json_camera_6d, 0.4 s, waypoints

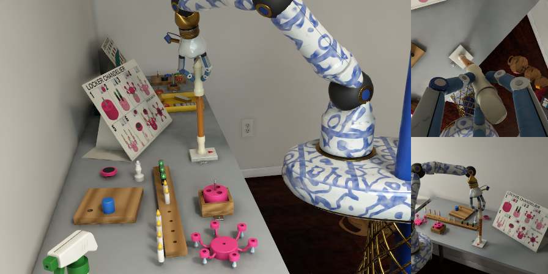R -27 -197 1411, 13 72 68, 88 -40 26, 23, tips 0 -17 146, 17 10 146, -18 11 146. Camera 623, -3 -93 -37
{"arm": {"position": [-0.027, -0.197, 1.411], "rotation": [-0.455, -0.562, 0.690, 0.881, -0.398, 0.256], "gripper": 0.023, "thumb": [0.000, -0.017, 0.146], "index": [0.017, 0.010, 0.146], "middle": [-0.018, 0.011, 0.146]}}

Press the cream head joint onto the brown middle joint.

{"arm": {"position": [-0.026, -0.198, 1.413], "rotation": [-0.455, -0.562, 0.691, 0.881, -0.398, 0.256], "gripper": 0.008, "thumb": [0.000, -0.010, 0.143], "index": [0.011, 0.007, 0.143], "middle": [-0.010, 0.004, 0.142]}}
